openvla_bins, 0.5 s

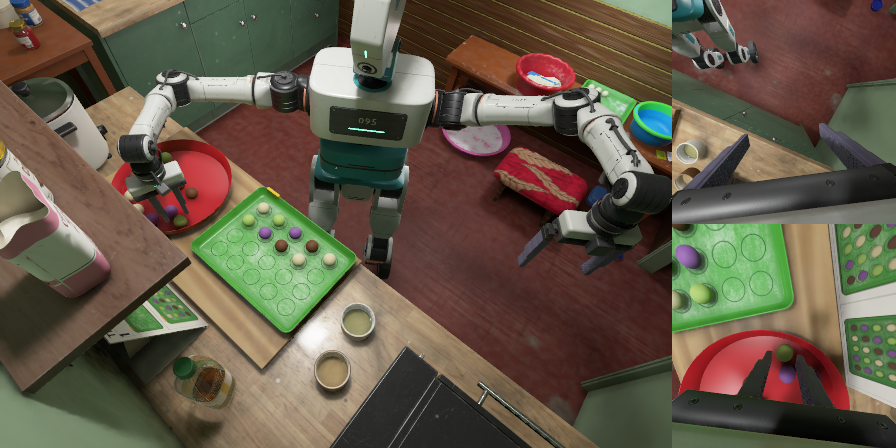R -454 -32 1059, -3 53 85, -87 41 -28, 43. L 477 87 815, -4 53 85, 99 12 -4, 128. Base. Camera 989, 4 -53 -85

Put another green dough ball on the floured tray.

126 136 140 128 128 128 86 128 128 128 128 128 128 255 128 128 128
